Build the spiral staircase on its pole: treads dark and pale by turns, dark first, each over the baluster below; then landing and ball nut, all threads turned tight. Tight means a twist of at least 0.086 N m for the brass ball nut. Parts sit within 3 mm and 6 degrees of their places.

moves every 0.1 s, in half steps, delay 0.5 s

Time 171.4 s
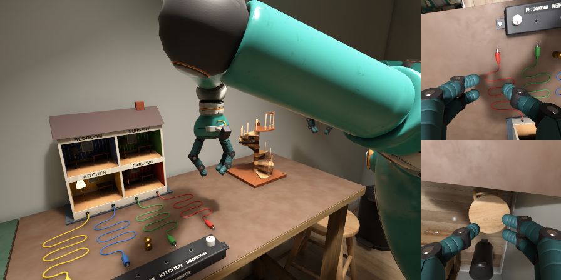C516 R614560487500600500431500572030t500476645i512523646m488523646e688503483 L501559388499600501409500458030t500524645i512477646m488477646e502488314

hold
hold
hold
L481510494500502500500
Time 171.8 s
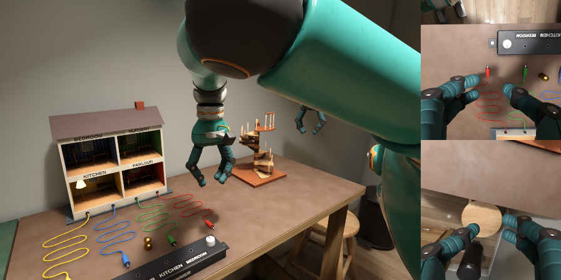C516 R604560486500600500424500565030t500476645i512523646m488523646e679503489 L500559377499600501413500450030t500524645i512477646m488477646e508488303

L458520485500506500500
L436532476500510500500
L419542471500514500500
L407548470500518500500
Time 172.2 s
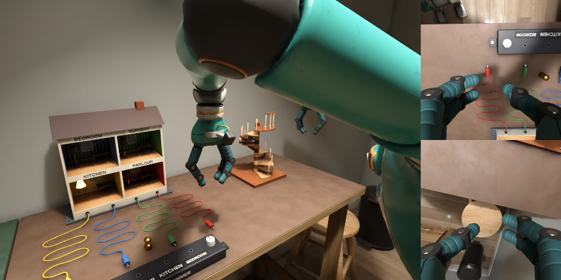C516 R604560486500600500424500565030t500476645i512523646m488523646e679503489 L500559378499600501413500451030t500524645i512477646m488477646e508488304

L403548468500520500500
L411544469500518500500
L423540472499514502500e491512516
L439532479499508502500e493508517
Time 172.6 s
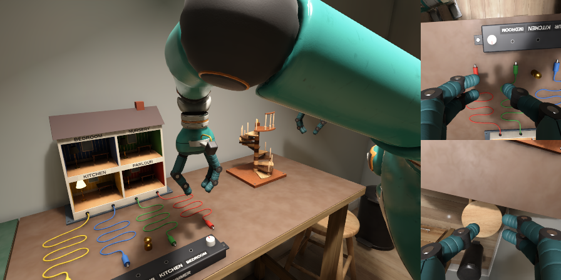C516 R604560486500600500424500565030t500476645i512523646m488523646e679503489 L490564374499600501410500455030t500524645i512477646m488477646e507490302

L458520487e494508513
L477510493e498502506
L492502498502502501500
hold
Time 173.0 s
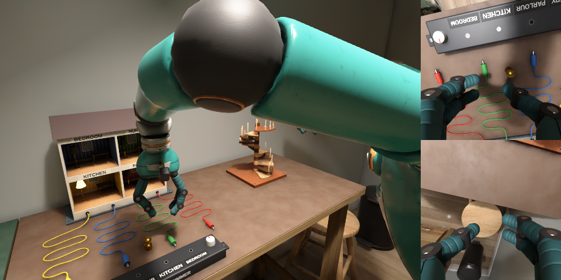C516 R604560486500600500424500565030t500476645i512523646m488523646e679503489 L470574367500600501405501468030t500524645i512477646m488477646e505495303

hold
L501528502
L501554502
L500560500
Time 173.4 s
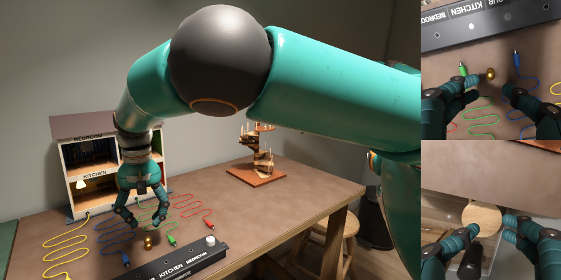C516 R604560486500600500424500565030t500476645i512523646m488523646e679503489 L462578365500600501405500470030t500524645i512477646m488477646e504497306

L500548500
L500536500
L500528500
L500520500
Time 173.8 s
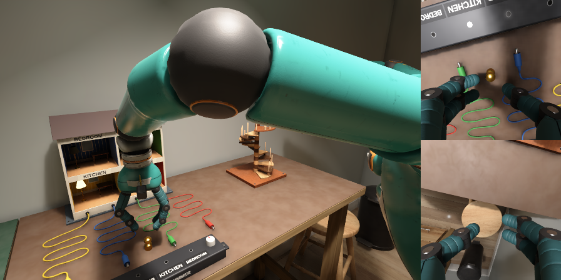C516 R604560486500600500424500565030t500476645i512523646m488523646e679503489 L462582365500600501404500471030t500524645i512477646m488477646e504497307

L500512500
hold
hold
Lt500496500i500504500m500503500
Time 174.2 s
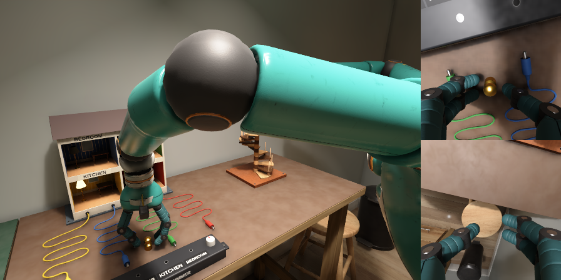C516 R604560486500600500424500565030t500476645i512523646m488523646e679503489 L462592365500600501404500471030t500524645i512477646m488477646e502501309

Lt500495500i500505500m500504500
Lt500495500m500504500
Lt500495500i500505500m500504500
Lt500495500i500505500m500504500
Lt500495500i500505500m500504500
Lt500495500i500505500m500504500
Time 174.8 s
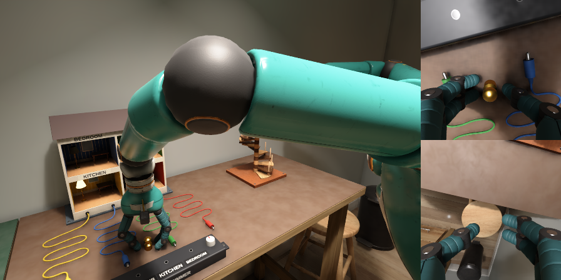C516 R604560486500600500424500565030t500476645i512523646m488523646e679503489 L462594365500600501404500471029t500523645i512477646m488477646e502502310

Lt500495500i500505500m500504500
Lt500499500i500502500m500504500
Li500500499m500505500
Lt500496499i500503499m500501500
